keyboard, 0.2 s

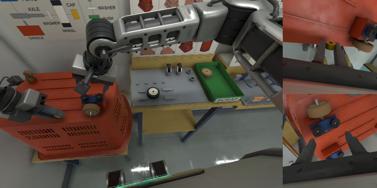R -171 314 267, -43 89 14, -90 -42 -7, 72. L -297 377 190, 42 90 14, 89 -43 15, 20. Base. Head -11 53. Camera 1235, 0 80 60, 100 0 0

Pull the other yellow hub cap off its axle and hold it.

R> d2 f20 s34 k2 q1 l1 L> a19 f10 w11 q1 l1 x20
